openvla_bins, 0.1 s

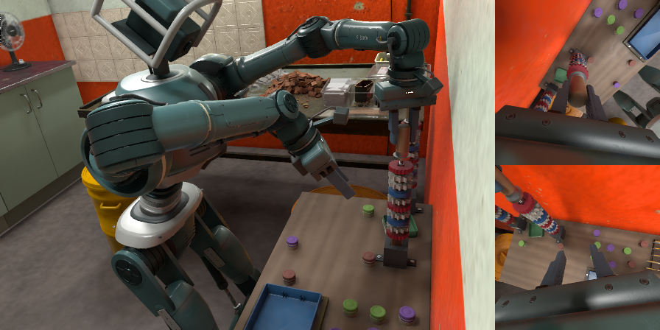R 190 39 823, 66 65 37, 4 46 -89, 42. L 332 -60 898, 12 88 45, -99 12 2, 27. Base. Camera 741, -12 -88 -46

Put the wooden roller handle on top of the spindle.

128 128 128 128 128 128 98 128 129 128 128 128 128 48 128 128 128
